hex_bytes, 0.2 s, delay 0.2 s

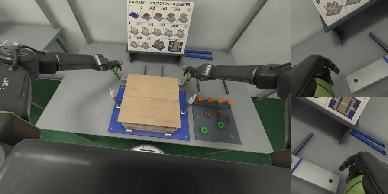R 265 603 494, -18 98 2, 18 1 98, 47, tips 15 4 124, 15 89 126, 6 43 74, -10 40 66, -21 39 60. L -182 600 542, 16 99 -3, -7 -2 -100, 46, tips 16 -5 124, 15 -89 125, 6 -44 75, -10 -40 66, -22 -39 59. Base. Camera 1414, 0 86 51, 100 0 0

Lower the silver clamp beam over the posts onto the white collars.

7EE81D88C7FB8007E983380080080080080080080080080080080080080080080080A7E489F809800811845800800800800800800800800800800800800800800800800800800
